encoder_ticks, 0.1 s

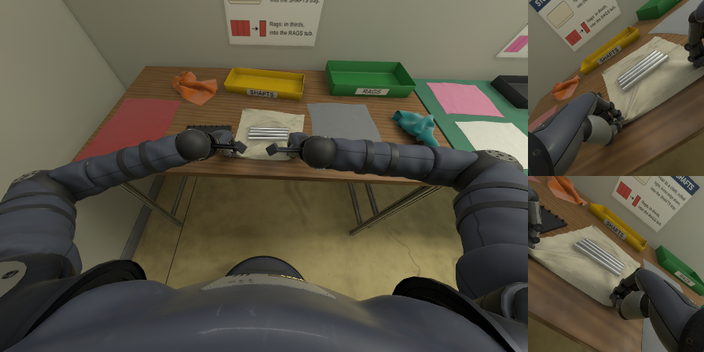R joints 70 38 -89 122 26 -79 88, 505 -68 870, 13 9 -99, 99 5 14, 0, tips 15 53 119, 19 58 125, 3 55 124, -13 51 121, -28 54 110. L joints 53 49 -69 125 28 -76 71, 500 137 869, 10 -9 -99, -99 6 -10, 0, tips 17 -48 120, 25 -57 126, 4 -53 124, -12 -50 122, -28 -52 109. Torso joints 655. Base. Head 3 58. Camera 119 4 1351, 53 3 -85, 5 -100 0
2841,2479,1035,3436,2341,1149,3046,0,15,53,119,19,58,125,3,55,124,-13,51,121,-28,54,110,2655,2606,1260,3475,2368,1184,2856,0,17,-48,120,25,-57,126,4,-53,124,-12,-50,122,-28,-52,109,655,0,0,2048,2082,2708

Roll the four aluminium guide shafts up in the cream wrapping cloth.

2845,2494,1041,3442,2350,1155,3038,0,19,67,111,20,40,118,4,48,121,-13,52,121,-28,54,110,2663,2589,1262,3470,2372,1170,2856,0,19,-67,110,20,-39,118,5,-47,121,-12,-50,122,-28,-52,109,655,0,0,2048,2082,2708
